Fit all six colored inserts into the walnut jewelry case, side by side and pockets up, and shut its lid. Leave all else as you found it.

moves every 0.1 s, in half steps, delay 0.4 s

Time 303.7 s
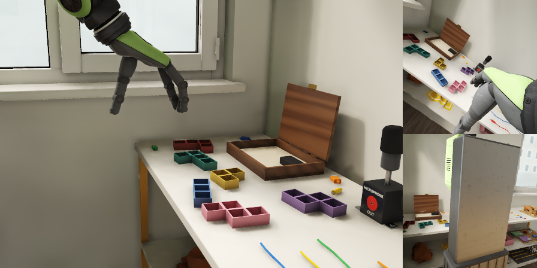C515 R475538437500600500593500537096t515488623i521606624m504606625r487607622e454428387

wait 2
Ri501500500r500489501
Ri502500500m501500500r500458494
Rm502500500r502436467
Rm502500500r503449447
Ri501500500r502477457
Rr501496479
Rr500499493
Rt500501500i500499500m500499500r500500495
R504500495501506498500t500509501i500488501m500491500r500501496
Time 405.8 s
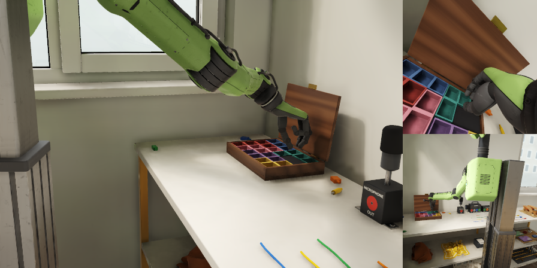C515 R572584538519598493597482514013t515533624i524561625m506560625r490540566e508522470

R540434441517512471500
R531428457519508472500
R518424474520502473500
R503432488519496476500
R490450499516494482500
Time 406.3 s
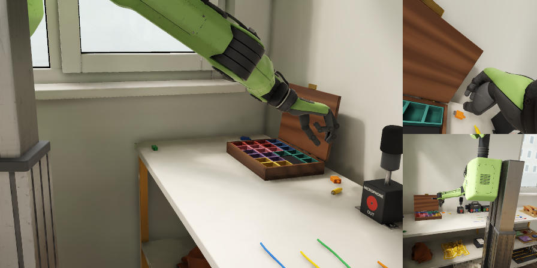C515 R585572517540592500591460493013t515533624i524561625m506560625r490540566e520509452

R484470504510494488500
R491486504
hold
hold
hold
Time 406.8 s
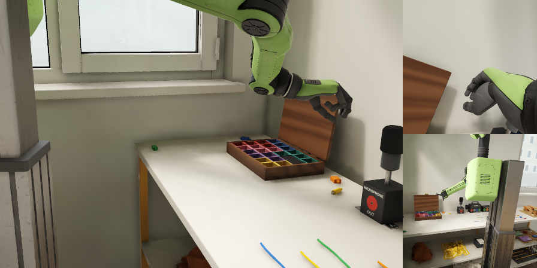C515 R587554513559580515581443486013t515533624i524561625m506561625r490540566e528489449

hold
B500500501
B502500509
B505500525
R497500503 B508500543
R496500507 B511501556
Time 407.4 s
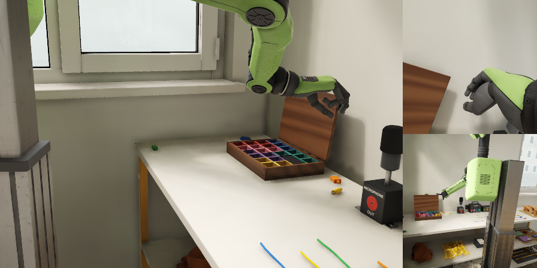C515 R587554514559579516580442487013t515533624i524561625m506561625r490540566e528489449

R496498505500500500500 B512501561
B512501557
B509500547
B506500531
R501500496
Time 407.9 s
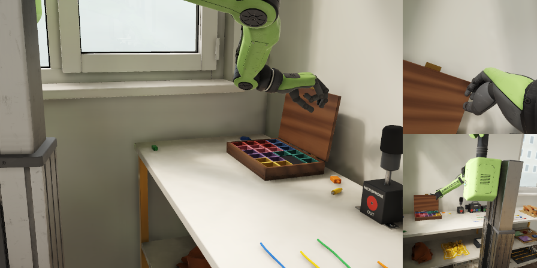C515 R573554542556579524582442498013t515533624i524561625m506561625r490540566e523489473

R504500495
hold
hold
hold
R502498501t500499500i500501500m500501500
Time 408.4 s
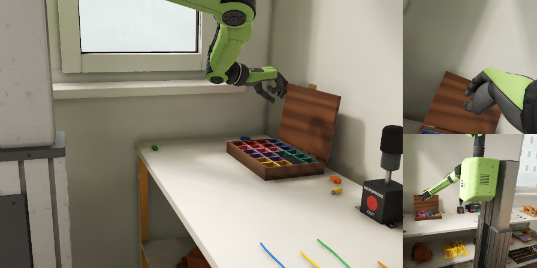C515 R558554565553579531581442507013t515533624i524561625m506561625r490540566e518489487

R521492493498502493500t500491500i500510500m500510500
R546482486493504488500t500487500i500513500m500513500
R565470483491504481500
R575460484488504476500
R572458490486498477500
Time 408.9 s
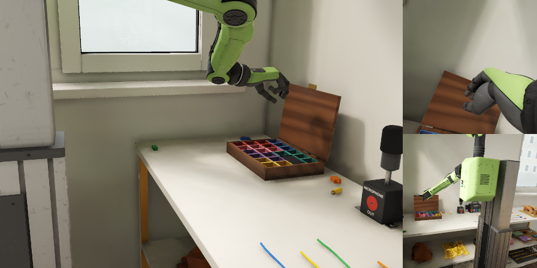C515 R559553564554578531581442507014t515532624i524561625m506561625r490540566e518488487

R559464496485494481500
R534478504487490488500
R512494508491490495500
R502500507
R499500502498498499500
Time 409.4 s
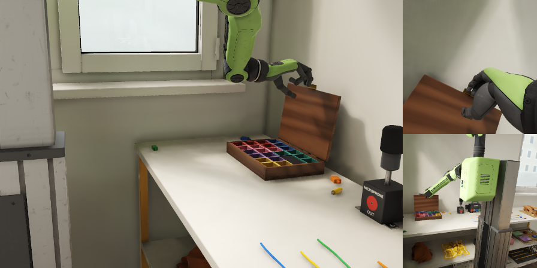C515 R578544561568570523569429513039t515520624i524574625m506574625r490540566e518480492

R500500500
hold
hold
hold
R500514494499496504500
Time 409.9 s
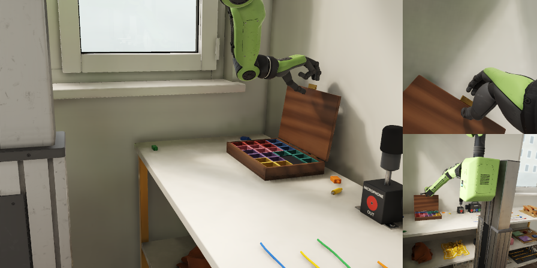C515 R581543562569569522565427521039t515520624i524574625m506574625r490540566e518477493

R499526487498492506500
R496524486499494504500
R486518490499496504500
R473512494499502502500
R457502496501508498500
R440500493499510498500i500498500
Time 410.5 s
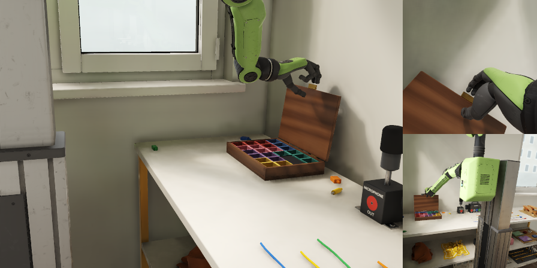C515 R581546560567571524566429524039t515520624i524574625m506574625r490540566e518476494

R427502487499510498500
R418508480498506499500i500498500
R418514474497504503500i500498500
R421522471498500506500
R426528468499496510500m500499500
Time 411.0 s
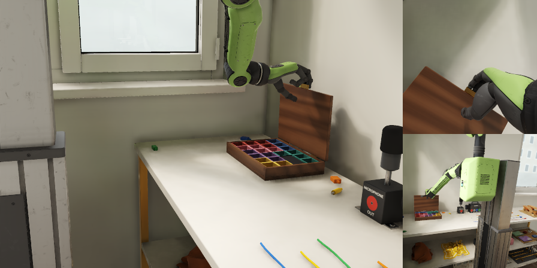C515 R570548558568571521567429521040t515520624i524575625m506574625r490540566e519479491

R430536467496492513500
R432542468495490517500
R436548471493492523500
R440554476492498527500
R447558483490504528500
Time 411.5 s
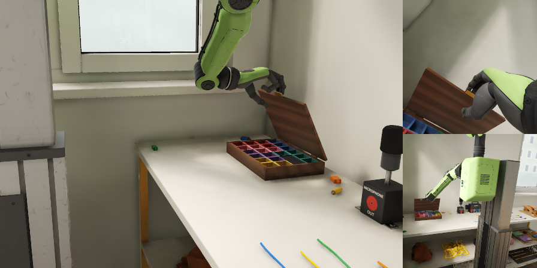C515 R549554551564575519571433522039t515519624i524573625m506574625r490540566e519481489

R451566488490508528500i499500500
R459570492490508526500i500501500
R466570494491508522500
R476562495494506519500
R485550496496504513500
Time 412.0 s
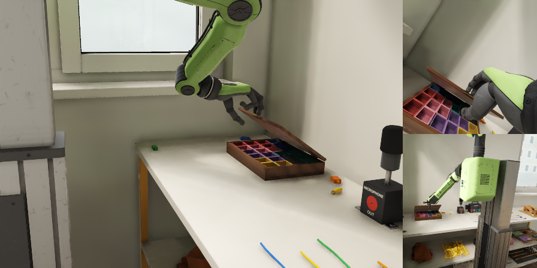C515 R533568544545588515583453528039t515519624i524573625m506574625r490540566e518495478

R492538498497502510500
R494532498498502508500
R497524497498502506500
R499518498499502504500
R498514499
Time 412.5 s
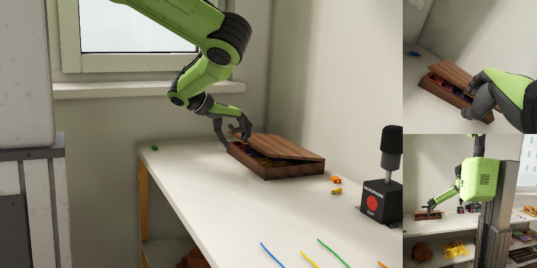C515 R525584542529595507592470525039t515519624i524574625m506574625r490540566e511511471

R500512500499500502500
hold
Rm500500501
Ri500499500
Rm500500501
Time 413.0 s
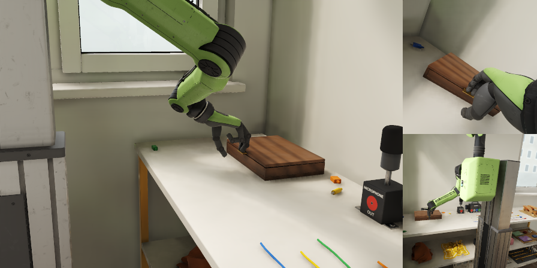C515 R524590542525597505594475524039t515519624i524574625m506573625r490540566e509515471

R498502499t500504500i500496500m500497501
R486488498501500498500t500505500i500495500m500496500
R473466494501500496500t500495500i500505500m500505500
R457444492502500494500t500485500i500515500m500515500
R443430488502500492500t500477500i500523500m500523500
R437424482502500492500t500474500i500526500m500525500
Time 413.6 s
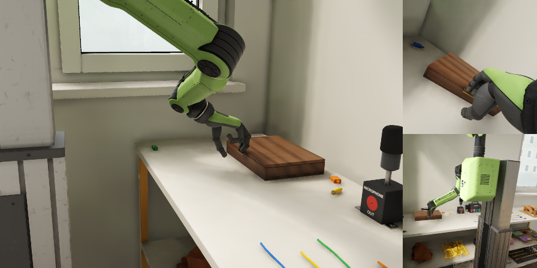C515 R524590542525597505594475525036t515521624i524572625m506573626r490540566e509515471

R440426476502500492500t500479498m500521499
R450436477502500494500t500487498i500511498
R462450479
R479472488501502498500
hold
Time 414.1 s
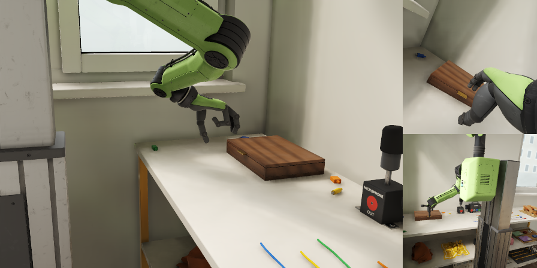C515 R511573539531595507592469524087t515496625i524599626m506598626r490540566e513509472

R500500500
hold
hold
hold
hold
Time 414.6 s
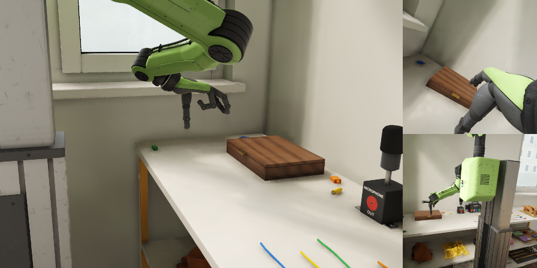C515 R504564535533594508591466523096t515488623i524603625m506606625r490540566e513508473

hold
hold
hold
hold
hold
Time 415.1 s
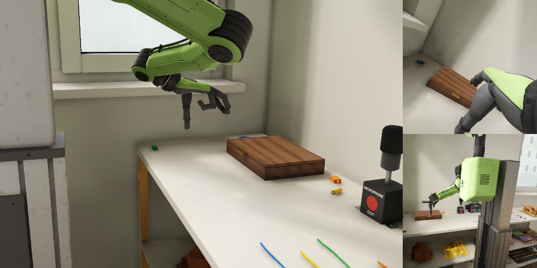C515 R504564535533594508591466523096t515488623i524603625m506606625r490540566e513508473

hold
hold
hold
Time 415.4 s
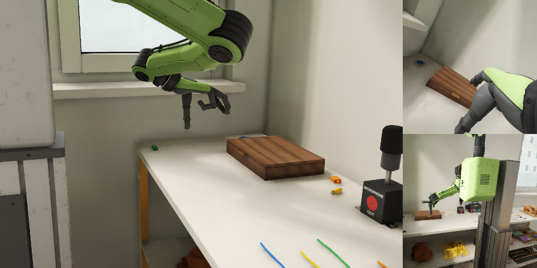C515 R504564535533594508591466523096t515488623i524603625m506606625r490540566e513508473

hold
hold
hold
hold
hold
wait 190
done
